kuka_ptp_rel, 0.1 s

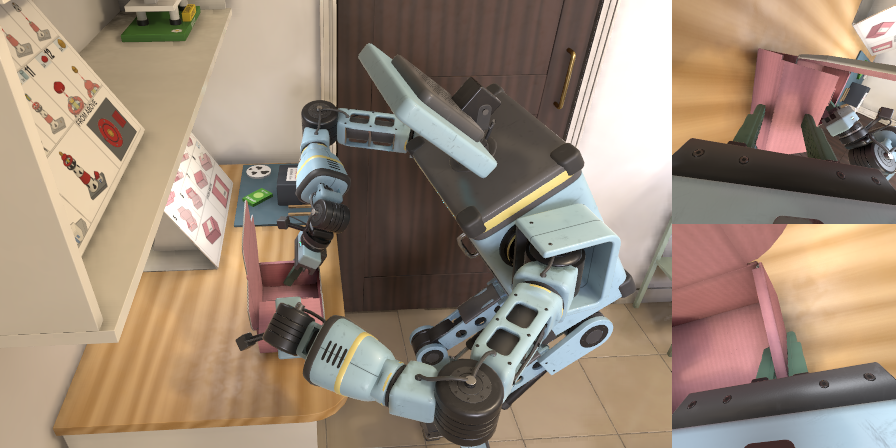R joints 130 29 -109 118 57 -79 105, 523 -109 23, 49 -7 -87, -16 -99 0, 10. L joints 116 45 -85 92 -58 63 -149, 550 114 89, -8 -71 -70, -8 -70 71, 50. Torso joints 298. Base. Camera 631 908 915, -18 -79 -58, -98 22 0

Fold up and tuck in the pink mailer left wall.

R: PTP_REL {A1 0.01, A2 -0.08, A3 0.01, A4 -0.05, A5 0.04, A6 -0.04, A7 0.01}
R: GRIP(8.6)
L: PTP_REL {A1 1.68, A2 -1.44, A3 -1.37, A4 0.67, A5 -2.35, A6 0.58, A7 3.33}
L: GRIP(63.0)
